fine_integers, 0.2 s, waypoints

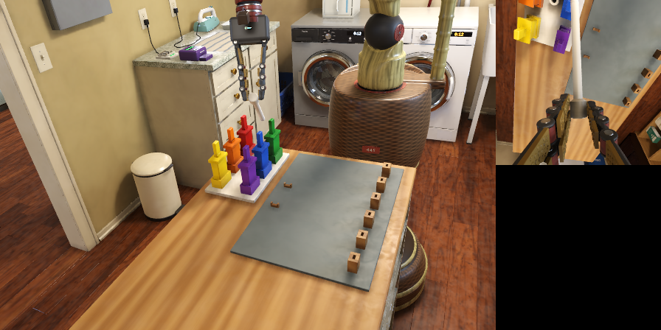R 622 -255 336, 35 10 -93, -26 97 0, 24. Base. Camera 1490 108 708, -77 -36 -53, -36 93 -10
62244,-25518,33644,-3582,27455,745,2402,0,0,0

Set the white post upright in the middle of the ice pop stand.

58858,-28186,35366,-4748,24996,1651,1213,-5,26,3
